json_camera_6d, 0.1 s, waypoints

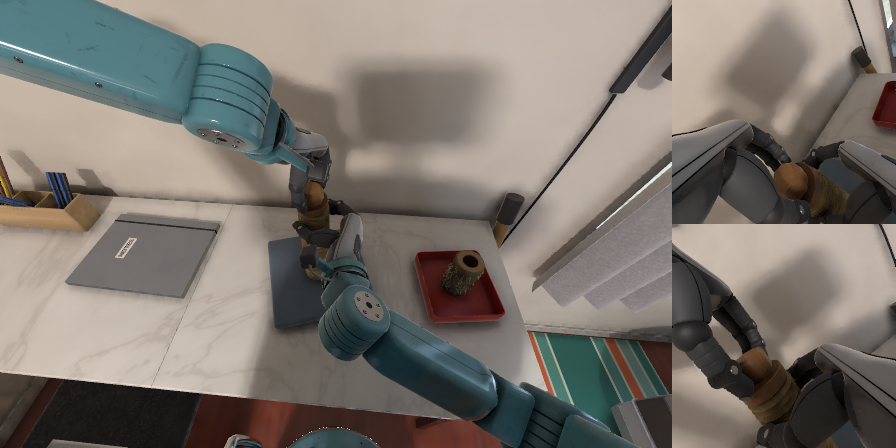R -41 -13 505, -68 -33 65, 70 -54 46, 46, tips 15 15 124, 22 75 125, 4 77 125. L -41 -50 455, 0 65 76, -38 70 -60, 45, tips 15 -17 124, 21 -77 125, 5 -77 126. Base. Head 5 50. Camera 582, 0 -64 -77
{"right": {"position": [-0.041, -0.013, 0.505], "rotation": [-0.198, -0.774, -0.601, 0.703, -0.539, 0.463], "gripper": 0.046, "thumb": [0.015, 0.015, 0.124], "index": [0.022, 0.075, 0.125], "middle": [0.004, 0.077, 0.125]}, "left": {"position": [-0.041, -0.050, 0.455], "rotation": [0.924, 0.293, -0.245, -0.382, 0.701, -0.602], "gripper": 0.045, "thumb": [0.015, -0.017, 0.124], "index": [0.021, -0.077, 0.125], "middle": [0.005, -0.077, 0.126]}, "base": [0.000, 0.000, 0.000], "head": [0.083, 0.873]}

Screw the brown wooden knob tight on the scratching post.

{"right": {"position": [-0.041, -0.013, 0.504], "rotation": [-0.197, -0.775, -0.601, 0.703, -0.539, 0.465], "gripper": 0.031, "thumb": [0.018, 0.055, 0.112], "index": [0.020, 0.050, 0.118], "middle": [0.004, 0.061, 0.121]}, "left": {"position": [-0.040, -0.052, 0.456], "rotation": [0.993, -0.089, 0.079, 0.119, 0.760, -0.639], "gripper": 0.045, "thumb": [0.015, -0.017, 0.124], "index": [0.021, -0.077, 0.125], "middle": [0.005, -0.077, 0.126]}, "base": [0.000, 0.000, 0.000], "head": [0.084, 0.869]}
